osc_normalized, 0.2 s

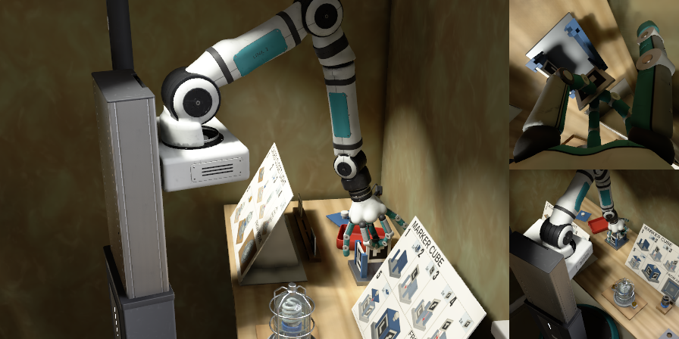R 554 -43 115, 30 -18 -94, -27 -96 10, 2, tips 0 -8 132, 91 -30 145, 5 8 133, -6 8 133, -89 -29 145. Base. Camera -295 -1444 994, 31 87 -38, 94 -34 -2

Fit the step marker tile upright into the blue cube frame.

[-0.002, 0.000, -0.031, 0.000, 0.000, 0.000, 1.00, 0.000, 0.000, 0.000, 0.000, 0.000, 0.000, 0.000, 0.000, 0.000, 0.000, 0.000, 0.000, 0.000, 0.000, 0.000, 0.000, 0.000, 0.000]
